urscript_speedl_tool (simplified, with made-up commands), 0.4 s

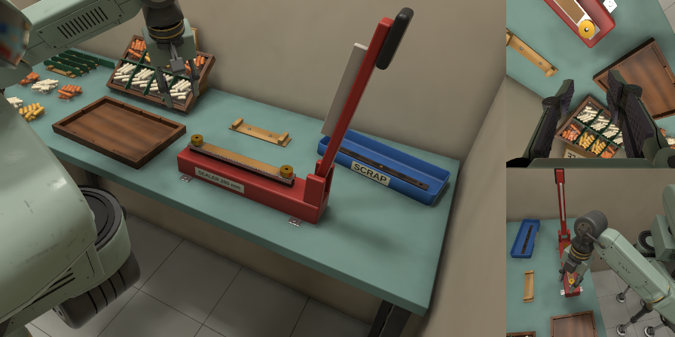R -138 401 734, 4 96 29, -95 13 -29, 44. Base. Camera 577, 2 64 77, 100 -3 0

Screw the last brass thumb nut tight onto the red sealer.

speedl(in_tool([-0.065, 0.016, -0.019, 0.22, -0.33, -0.55]), a=5)
rq_move(162)
set_base([0.000, 0.000, 0.000])
